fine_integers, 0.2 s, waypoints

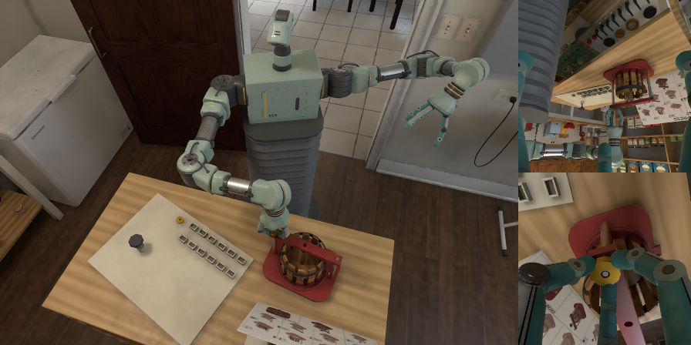R 537 -80 220, 0 0 -100, -19 98 0, 23, tips 0 -19 145, 20 4 145, -14 14 146. L 257 467 362, 22 -54 -82, 65 71 -29, 142, tips 0 82 147, 71 -41 147, -71 -41 147. Base. Camera 1045 -133 1279, -58 1 -81, 8 100 -4
53710,-7974,22011,-2981,31271,-5,2310,0,-1885,14508,1970,419,14527,-1400,1380,14579,25719,46715,36245,8600,25219,-6408,14210,0,8201,14657,7109,-4104,14653,-7109,-4104,14653,0,0,0

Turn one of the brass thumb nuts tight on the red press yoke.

53618,-7856,22185,8161,30342,-24,867,0,500,13096,-1530,-381,12327,1500,-1020,12179,25692,46727,36245,8608,25219,-6394,14210,0,8202,14656,7110,-4105,14652,-7109,-4104,14653,-4,2,2
